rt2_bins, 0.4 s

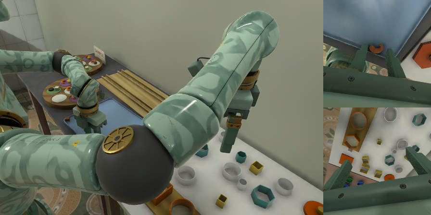R 497 -471 295, -1 0 -100, 77 64 0, 110. L 365 -56 41, 0 0 -100, 26 -97 0, 37. Base. Camera 117 -653 634, 56 58 -59, 74 -67 5

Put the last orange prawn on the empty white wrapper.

0 128 128 128 128 128 128 0 128 128 115 128 128 112 170 128 128 128
